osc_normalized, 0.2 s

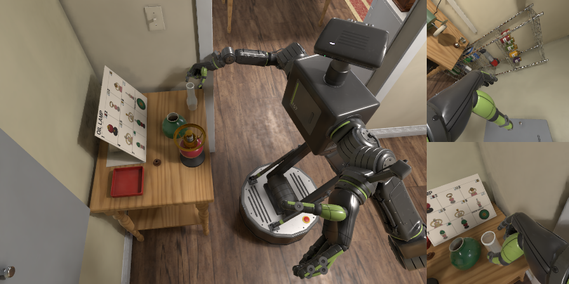R 387 -495 169, 63 43 -65, 57 -82 0, 39, tips 15 10 124, 15 85 125, 6 43 74, -10 41 66, -21 39 59. L 438 441 679, 99 -13 3, -13 -92 38, 96, tips 15 12 123, 21 -106 124, 4 -106 125, -13 -107 122, -28 -104 102. Base. Camera 611 519 1195, -17 -52 -84, -95 33 -2

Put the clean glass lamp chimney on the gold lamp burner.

[0.054, 0.036, -0.140, 0.000, 0.000, 0.000, 0.25, 0.000, 0.006, 0.000, 0.003, -0.006, 0.000, 0.000, 0.000, -0.002, 0.000, 0.000, 0.000, 0.000, 0.000, 0.000, 0.000, 0.000, 0.000, 0.000, 0.000, 0.000, -1.00, 0.000, 0.000, 0.000, 0.000, 0.000, 0.000, 0.000, 0.000, 0.000, 0.000, 0.000, 0.000, 0.000, 0.000, 0.000, 0.000, 0.000, 0.000]
